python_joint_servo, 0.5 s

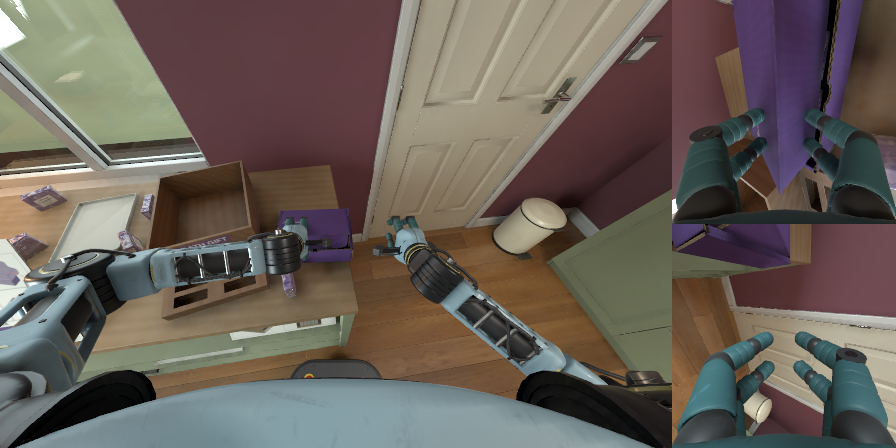R joints -5 41 -34 133 -13 -62 55, 465 -164 972, 84 7 -54, 54 1 84, 22, tips 19 -19 131, 19 19 131, -19 19 131, -19 -19 131. L joints 51 41 -85 122 14 -83 85, 465 103 937, 65 1 -76, -76 -1 -65, 40, tips 18 29 130, 19 -27 130, -19 -27 130, -19 30 130. Torso joints 787. Base. Head 0 54. Camera 125 -1 1477, 58 0 -81, 0 -100 0
right.servo_j([-0.085, 0.719, -0.594, 2.326, -0.222, -1.082, 0.959])
right.gripper.move(0.022)
right.move_thumb(0.019, -0.019, 0.131)
right.move_index(0.019, 0.019, 0.131)
right.move_middle(-0.019, 0.019, 0.131)
right.move_ring(-0.019, -0.019, 0.131)
left.servo_j([0.884, 0.719, -1.477, 2.128, 0.243, -1.440, 1.475])
left.gripper.move(0.040)
left.move_thumb(0.018, 0.029, 0.130)
left.move_index(0.019, -0.027, 0.130)
left.move_middle(-0.019, -0.027, 0.130)
left.move_ring(-0.019, 0.030, 0.130)
torso.move(0.787)
base.move(0.000, 0.000, 0.000)
head.move(0.001, 0.951)

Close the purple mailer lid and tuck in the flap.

right.servo_j([-0.086, 0.719, -0.593, 2.327, -0.223, -1.081, 0.960])
right.gripper.move(0.021)
left.servo_j([0.924, 0.687, -1.381, 2.073, 0.575, -1.494, 1.360])
left.gripper.move(0.066)
left.move_thumb(0.018, 0.040, 0.132)
left.move_index(0.019, -0.042, 0.131)
left.move_middle(-0.019, -0.041, 0.131)
left.move_ring(-0.019, 0.042, 0.131)
